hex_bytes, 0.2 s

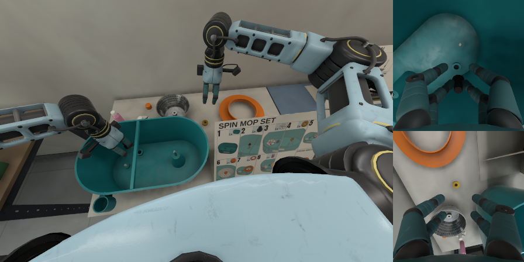R 54 400 381, -1 100 -8, -8 -8 -99, 48, tips 19 -32 131, 19 32 131, -19 32 131, -19 -32 131. L -290 483 187, -2 100 -3, -88 0 47, 36, tips 19 26 131, 19 -26 131, -19 -14 133, -19 13 133. Base. Camera 611, 0 88 48, 100 0 0

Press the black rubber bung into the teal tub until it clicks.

80080080080080080092E8008008008008008008008008008008008007BF7D698C800800800AD8800800800800800800800800800800800800800800800
